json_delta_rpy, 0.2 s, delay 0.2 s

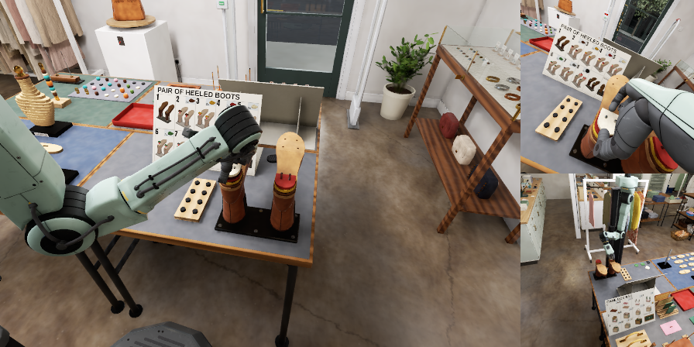R 435 -203 223, 1 24 -97, 100 7 2, 27, tips 22 24 129, 22 87 131, 8 54 76, -13 52 67. Base. Camera -103 -450 714, 73 21 -65, 29 -96 1

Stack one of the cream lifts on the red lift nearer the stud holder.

{"arm": {"position": {"x": 0.0, "y": 0.0, "z": -3.8}, "grip": 0.10}}
